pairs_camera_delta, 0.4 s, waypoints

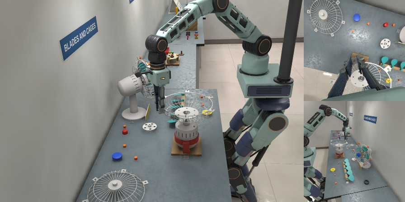R 35 28 1267, 6 89 45, -38 -39 84, 19. Base. Camera 863, -6 -89 -46

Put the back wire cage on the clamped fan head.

position x=+3 y=+36 z=+19 rotation rx=+0.2 ry=+0.1 rz=-0.1 grip=-19
